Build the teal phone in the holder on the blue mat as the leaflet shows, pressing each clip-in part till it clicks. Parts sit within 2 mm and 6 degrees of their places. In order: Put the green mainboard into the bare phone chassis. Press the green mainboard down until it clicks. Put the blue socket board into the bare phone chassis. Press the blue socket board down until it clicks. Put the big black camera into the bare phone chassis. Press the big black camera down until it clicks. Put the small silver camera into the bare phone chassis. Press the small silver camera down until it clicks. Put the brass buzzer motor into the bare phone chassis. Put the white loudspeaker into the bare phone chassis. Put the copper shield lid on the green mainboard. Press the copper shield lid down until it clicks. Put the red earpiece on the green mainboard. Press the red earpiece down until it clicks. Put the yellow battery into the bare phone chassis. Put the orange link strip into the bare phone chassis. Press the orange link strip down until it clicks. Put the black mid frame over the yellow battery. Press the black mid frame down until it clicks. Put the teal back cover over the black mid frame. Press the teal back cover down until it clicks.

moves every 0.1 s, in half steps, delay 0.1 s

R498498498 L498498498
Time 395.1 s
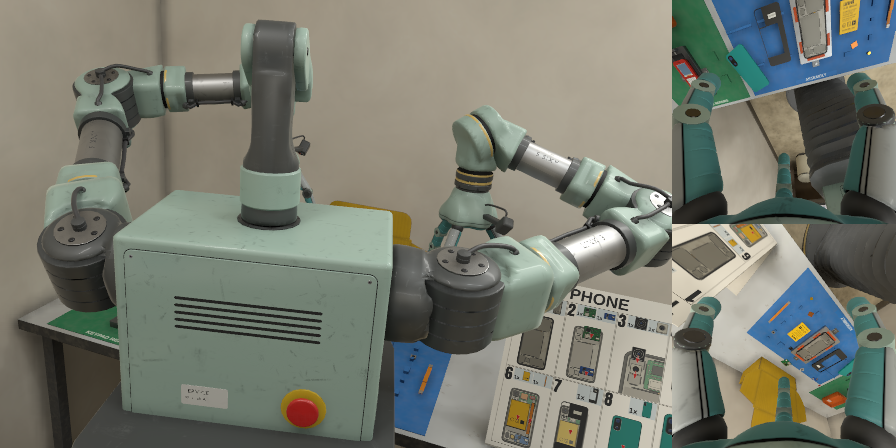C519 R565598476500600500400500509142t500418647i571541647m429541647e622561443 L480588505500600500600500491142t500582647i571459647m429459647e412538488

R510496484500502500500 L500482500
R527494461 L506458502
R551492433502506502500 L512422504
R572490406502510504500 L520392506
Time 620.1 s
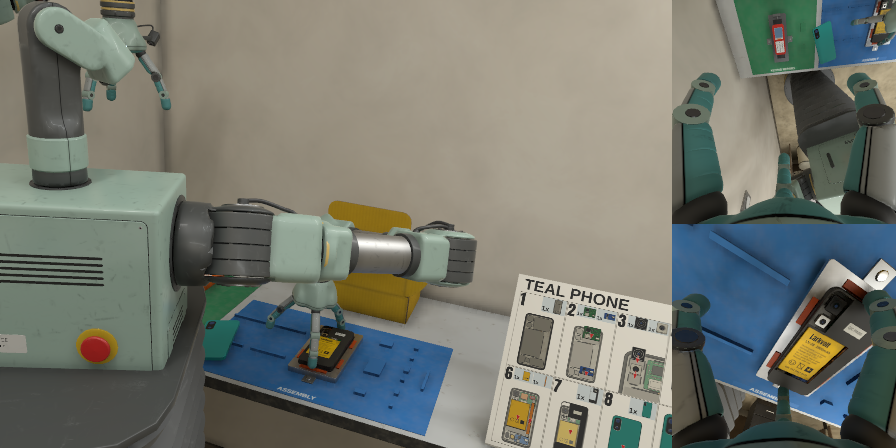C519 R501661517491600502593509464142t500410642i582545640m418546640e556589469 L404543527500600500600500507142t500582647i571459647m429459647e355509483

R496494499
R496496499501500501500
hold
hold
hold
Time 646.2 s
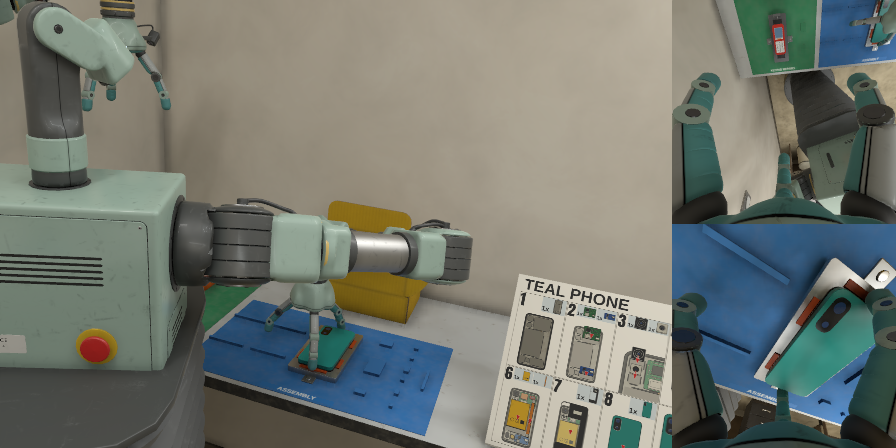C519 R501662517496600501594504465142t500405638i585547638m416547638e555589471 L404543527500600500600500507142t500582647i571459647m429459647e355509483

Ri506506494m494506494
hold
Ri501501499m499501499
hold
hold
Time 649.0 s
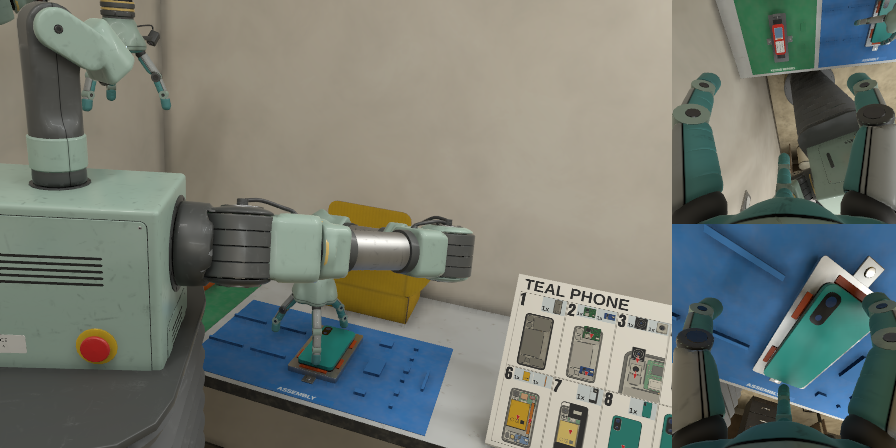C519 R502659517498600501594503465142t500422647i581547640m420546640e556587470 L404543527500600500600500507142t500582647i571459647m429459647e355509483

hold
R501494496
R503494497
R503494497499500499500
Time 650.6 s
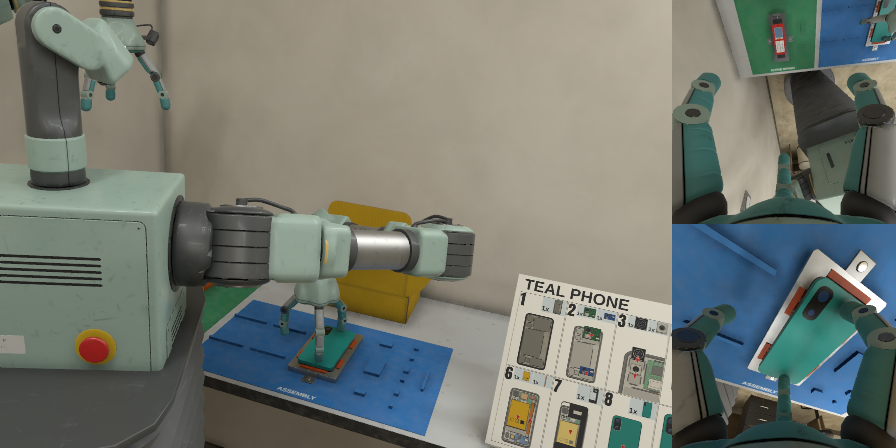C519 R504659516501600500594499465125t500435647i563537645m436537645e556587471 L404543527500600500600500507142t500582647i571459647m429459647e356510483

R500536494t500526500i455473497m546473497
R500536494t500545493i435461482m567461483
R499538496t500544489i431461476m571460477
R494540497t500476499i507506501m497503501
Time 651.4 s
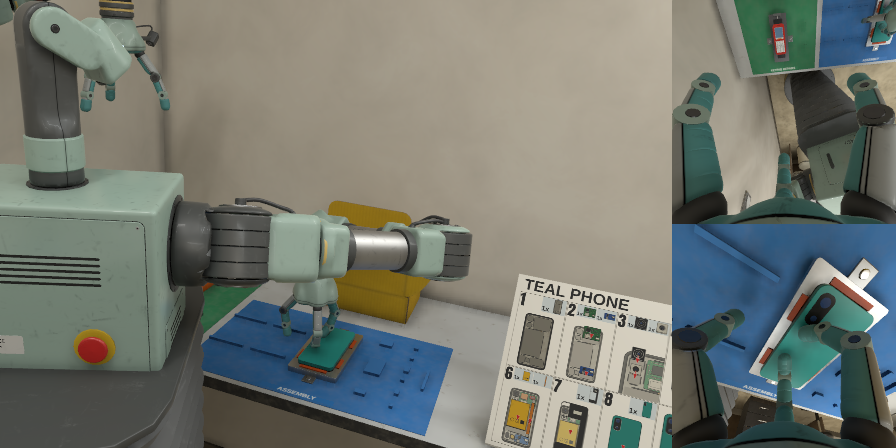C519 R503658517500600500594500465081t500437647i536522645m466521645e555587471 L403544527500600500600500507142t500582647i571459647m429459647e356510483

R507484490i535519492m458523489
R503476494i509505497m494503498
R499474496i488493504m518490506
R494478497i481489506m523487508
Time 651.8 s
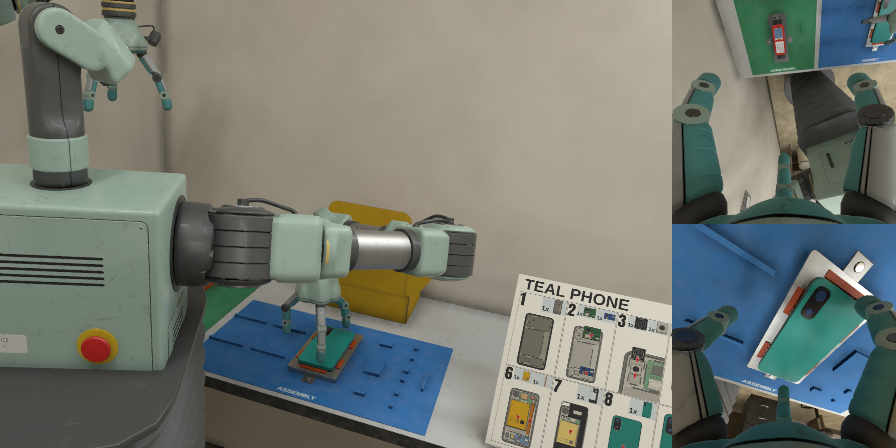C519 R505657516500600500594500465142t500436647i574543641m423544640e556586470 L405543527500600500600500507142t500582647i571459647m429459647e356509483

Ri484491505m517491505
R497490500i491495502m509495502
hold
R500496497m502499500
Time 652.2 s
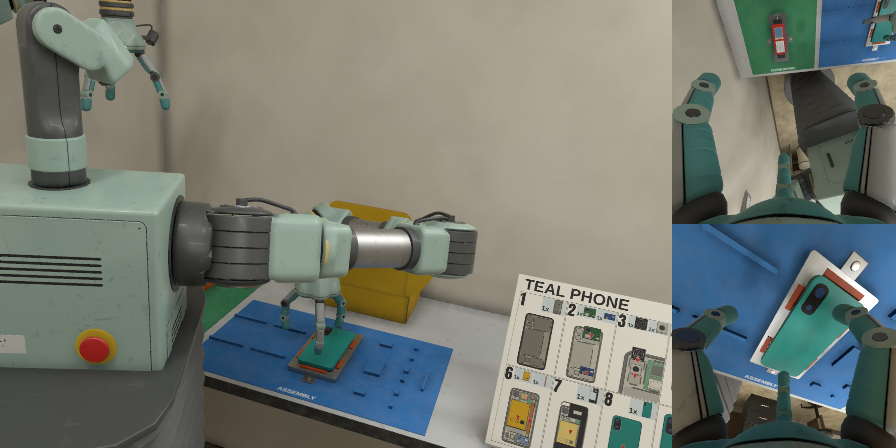C519 R504655516500600500594500465114t500436647i556532647m443533647e556585470 L404543527500600500600500507142t500582647i571459647m429459647e355509483

hold
hold
hold
hold
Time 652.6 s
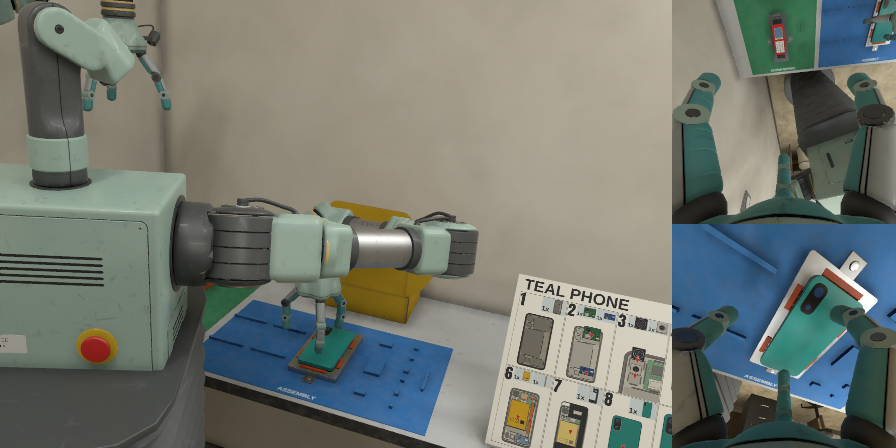C519 R504655516500600500594500465112t500436647i556532647m445532647e557585470 L404543527500600500600500507142t500582647i571459647m429459647e355509483

R497480497t500495500i504503500m495503500
R500460494t500486500i512507500m488507500
R502436482t500485500i515509500m485509500
R504420468t500488499
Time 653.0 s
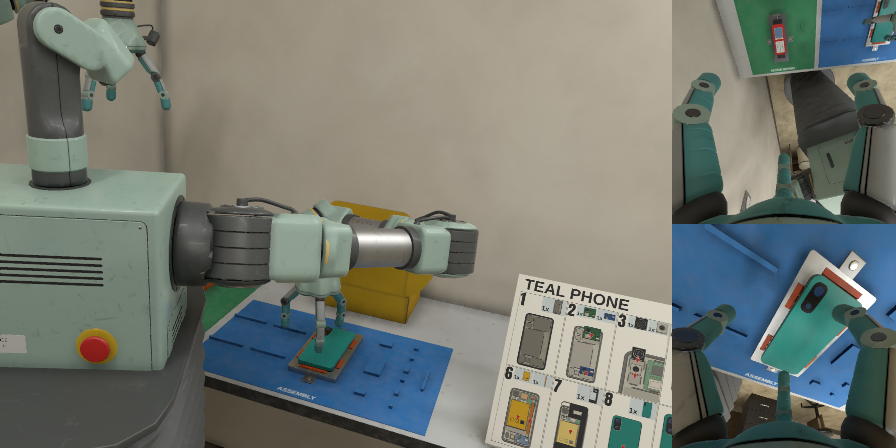C519 R504650515500600500594500465137t500424647i566538647m434538647e557583469 L404543527500600500600500507142t500582647i571459647m429459647e355509483

R507406448
R509398435
R510398431t500499500
R510406434
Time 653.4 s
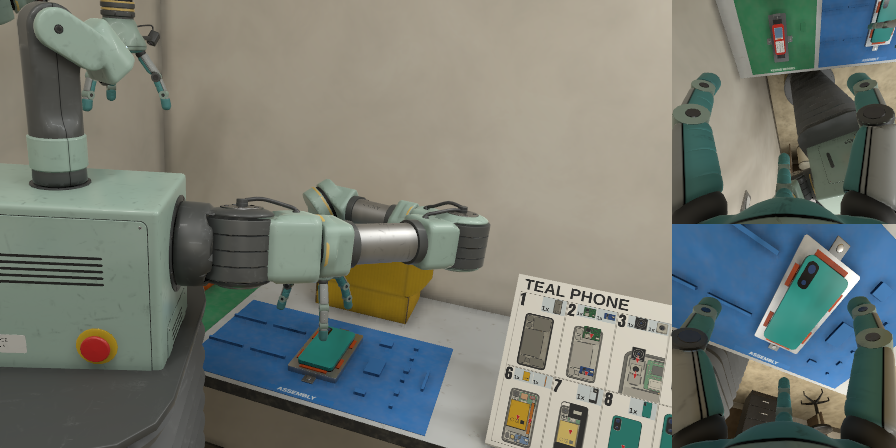C519 R505638508500600500594500465142t500418646i571541647m429541647e561577463 L404543527500600500600500507142t500582647i571459647m429459647e355509483

R509420443
R506438455
R503460472
hold
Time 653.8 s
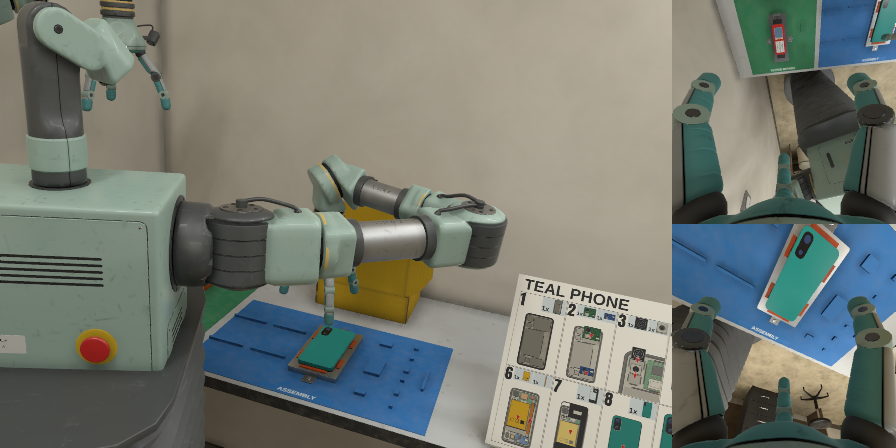C519 R507626500500600500594500465142t500418646i571541647m429541647e563573457 L404543527500600500600500507142t500582647i571459647m429459647e355510483

R499492493
hold
hold
hold
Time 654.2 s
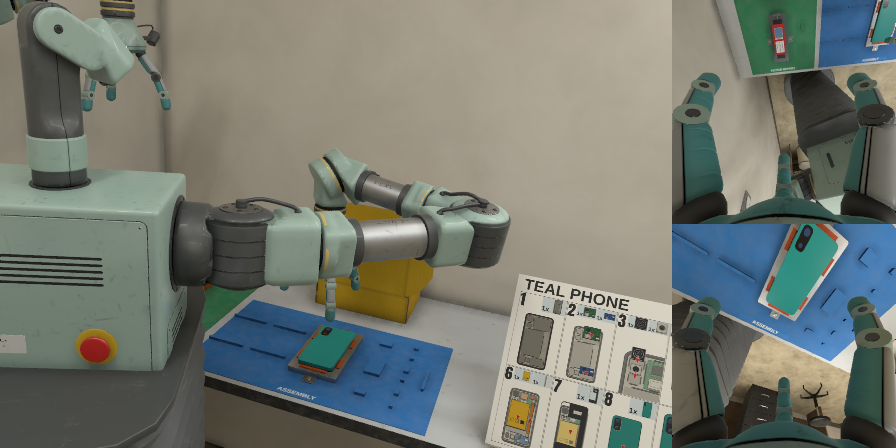C519 R507624499500600500594500465142t500418646i571541647m429541647e563573457 L404543527500600500600500507142t500582647i571459647m429459647e355510483

hold
hold
hold
hold
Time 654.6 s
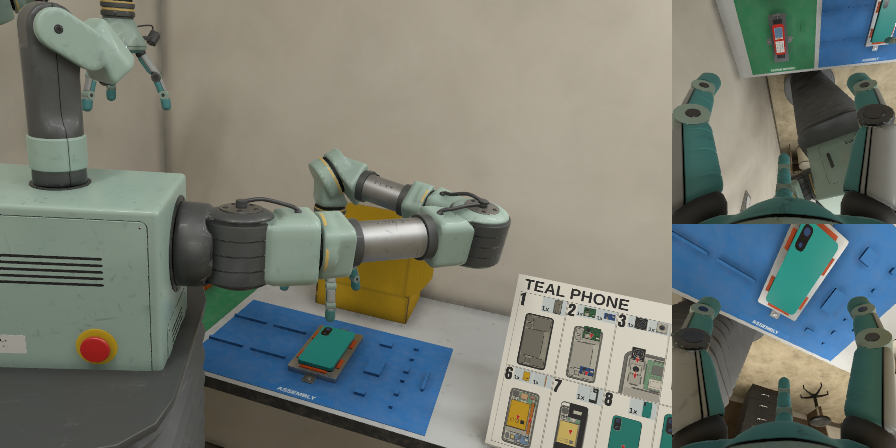C519 R507624499500600500594500465142t500418646i571541647m429541647e563573457 L404543527500600500600500507142t500582647i571459647m429459647e355510483

hold
hold
hold
hold
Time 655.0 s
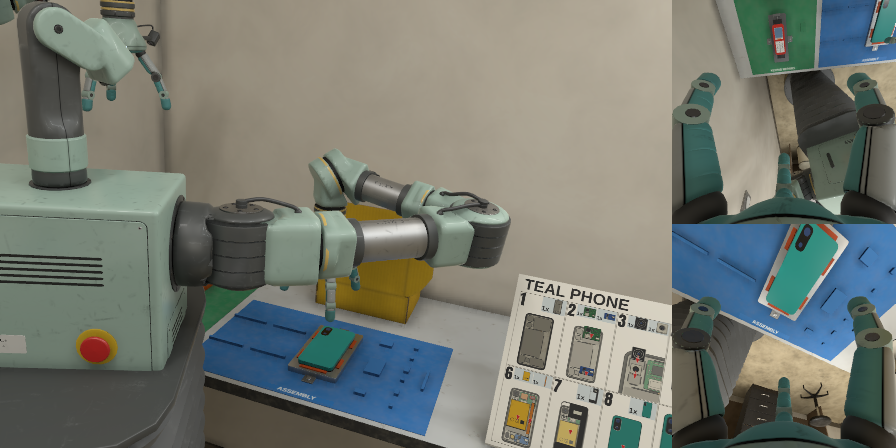C519 R507624499500600500594500465142t500418646i571541647m429541647e563573457 L404543527500600500600500507142t500582647i571459647m429459647e355510483

done
